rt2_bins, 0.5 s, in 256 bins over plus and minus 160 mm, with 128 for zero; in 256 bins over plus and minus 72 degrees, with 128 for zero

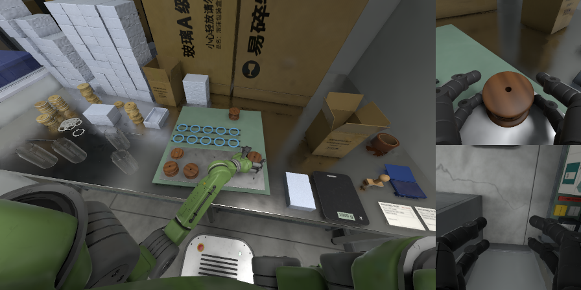R 111 -498 613, 0 0 -100, 100 8 0, 57, tips 18 -37 147, 18 37 147, -18 37 147, -18 -37 147. L 516 -119 804, 65 -62 -44, -69 -72 0, 74, tips 18 45 147, 18 -45 147, -18 -45 147, -18 45 147. Base. Camera 105 9 1405, 61 8 -79, 13 -99 0

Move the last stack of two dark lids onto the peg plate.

0 128 128 128 128 128 128 139 128 128 128 128 128 128 128 128 128 128 128 128 121 152 158 128 128 131 104 128 128 128 128 128 128 128 128 128 128 128 128 128 128 128
